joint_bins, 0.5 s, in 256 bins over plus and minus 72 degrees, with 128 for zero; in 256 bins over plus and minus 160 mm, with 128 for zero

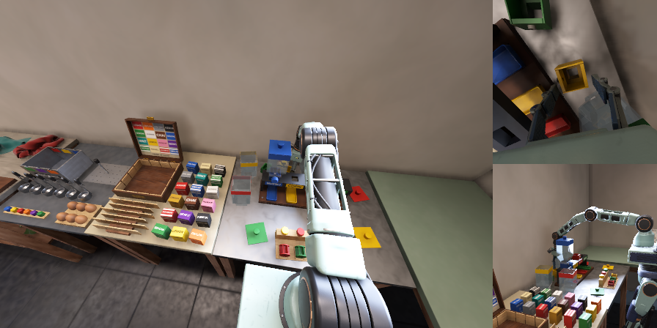R joints -1 76 -10 51 12 54 -84, 688 -34 65, 0 -1 -100, 97 -23 0, 79. Torso joints 436. Base. Camera -2 147 831, 67 10 -74, 15 -99 0

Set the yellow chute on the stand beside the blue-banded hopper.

128 128 128 128 128 128 128 91 128 128 128 128
